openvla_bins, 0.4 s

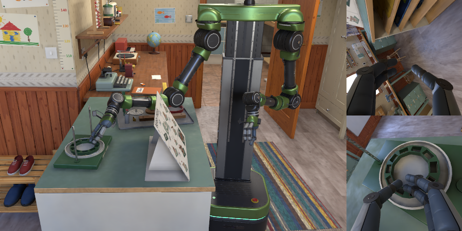R -388 124 1541, -53 84 -13, -42 -12 90, 2, tips 0 -12 145, 12 11 146, -12 4 145. L 402 132 1659, -28 84 -47, 53 54 66, 30, tips 0 24 145, 12 -23 146, -12 -23 146. Base. Camera 790, 2 -92 -39

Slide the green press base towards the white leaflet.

121 113 121 125 127 134 16 128 129 128 128 128 128 128 131 129 129 127 129 128 128 128 61 128 128 128 128 128 128 128 128 128 127 129 128
